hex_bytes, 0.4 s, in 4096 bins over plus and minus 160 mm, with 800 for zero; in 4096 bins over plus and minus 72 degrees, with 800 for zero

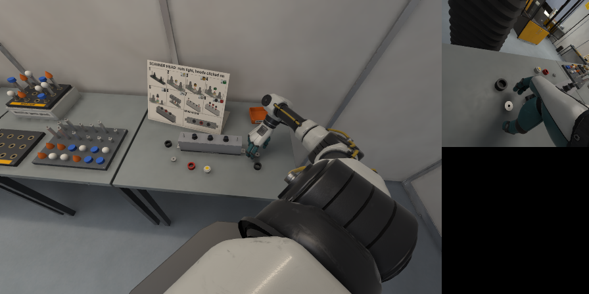R 169 683 490, 1 100 0, -79 0 -62, 72, tips 15 3 124, 24 90 125, 7 90 125, -10 41 66, -22 39 59. Base. Head -41 53. Camera 1539, 0 80 60, 100 0 0

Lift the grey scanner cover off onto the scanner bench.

64B99046D8057FCA1E3DC8008008008008008007F37FE800800800800800800800800800800800800
